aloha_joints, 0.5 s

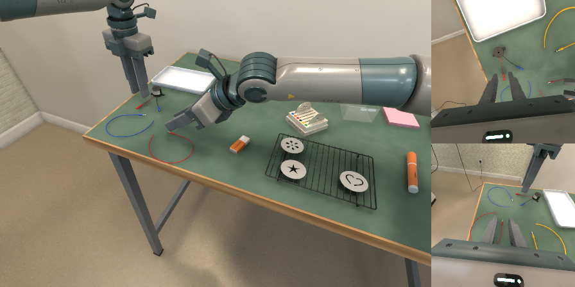R joints 95 14 -94 105 -105 38 24, 576 218 52, 19 74 -64, 97 -25 0, 30. L joints 114 43 -117 78 -71 84 -170, 692 370 51, 0 0 -100, -34 -94 0, 30. Torso joints 548. Camera 136 19 427, 70 15 -69, 21 -98 0
[1.994, 0.749, -2.040, 1.364, -1.241, 1.469, -2.961, 0.24, 1.653, 0.242, -1.649, 1.826, -1.835, 0.664, 0.425, 0.23, 0.548]

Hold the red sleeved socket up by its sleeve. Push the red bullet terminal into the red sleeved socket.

[1.983, 0.751, -2.061, 1.376, -1.241, 1.437, -2.957, 0.16, 1.635, 0.226, -1.658, 1.807, -1.853, 0.656, 0.425, 0.15, 0.548]
